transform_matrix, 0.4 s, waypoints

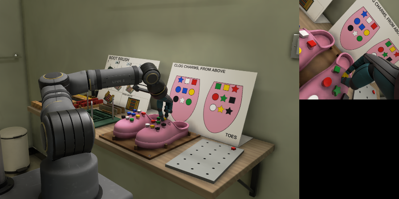R 548 127 93, 1 0 -100, 100 1 1, 3, tips 12 27 104, 13 47 106, 6 38 53. Base. Camera -238 -530 420, 71 67 -24, 69 -72 3
matrix: -0.006 1.000 0.011 0.548 1.000 0.006 0.002 0.127 0.001 0.011 -1.000 0.093; gripper: 0.003; thumb: 0.012 0.027 0.104; index: 0.013 0.047 0.106; middle: 0.006 0.038 0.053
base: 0.000 0.000 0.000

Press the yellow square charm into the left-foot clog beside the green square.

matrix: -0.006 1.000 -0.001 0.548 1.000 0.006 -0.003 0.128 -0.003 -0.001 -1.000 0.082; gripper: 0.000; thumb: 0.015 0.051 0.095; index: 0.018 0.022 0.093
